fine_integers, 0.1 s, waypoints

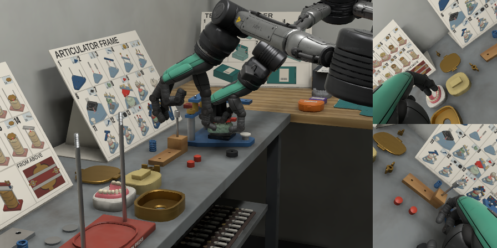R 541 -8 64, 1 0 -100, 100 -3 1, 18, tips 17 24 106, 17 70 108, 6 43 74, -10 40 66, -22 39 59. L 524 269 175, 1 0 -100, -100 1 -1, 73, tips 15 -3 125, 24 -91 126, 6 -91 125, -10 -40 66, -22 -39 60. Base. Camera 76 1326 479, 37 -89 -27, -92 -38 -1
54080,-797,6395,22434,21857,172,1773,1724,2384,10632,1712,6979,10751,641,4336,7381,-1008,4044,6585,-2151,3883,5948,52422,26890,17463,-22073,22279,-65,7314,1459,-266,12457,2371,-9085,12554,594,-9075,12544,-971,-3986,6596,-2164,-3905,5970,0,0,0

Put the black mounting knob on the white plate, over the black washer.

54236,-694,6316,22430,21853,118,1691,1635,2356,10680,1674,6943,10846,642,4337,7391,-1017,4012,6545,-2091,3913,5900,52551,27060,17282,-22279,22213,-106,7340,1462,-295,12459,2371,-9067,12556,591,-9143,12545,-975,-3978,6596,-2148,-3906,5976,-1845,-2082,-1
